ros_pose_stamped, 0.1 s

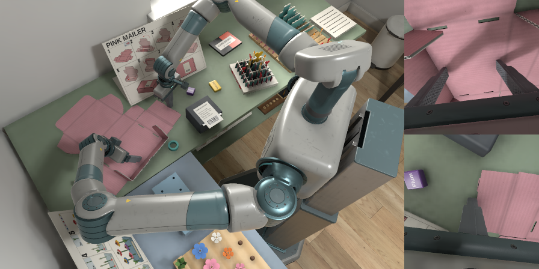R 588 -149 13, 0 -1 -100, 17 99 -1, 0. L 638 139 19, -7 -42 -90, 99 -17 0, 108. Base. Camera 162 520 1185, 17 -44 -88, -91 -41 3
right_pose: {position: {x: 0.5884, y: -0.1494, z: 0.0128}, orientation: {x: -0.085, y: -0.996, z: 0.006, w: 0.000}}
right_gripper: {position: 0.0000}
left_pose: {position: {x: 0.6378, y: 0.1387, z: 0.0186}, orientation: {x: 0.746, y: 0.629, z: -0.167, w: 0.141}}
left_gripper: {position: 0.1082}
base: {forward: 0.0000, left: 0.0000, turn_left: 0.000}

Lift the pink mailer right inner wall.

right_pose: {position: {x: 0.5898, y: -0.1441, z: 0.0256}, orientation: {x: -0.084, y: -0.996, z: 0.002, w: 0.000}}
left_pose: {position: {x: 0.6359, y: 0.1382, z: 0.0082}, orientation: {x: 0.746, y: 0.629, z: -0.168, w: 0.140}}
left_gripper: {position: 0.1084}
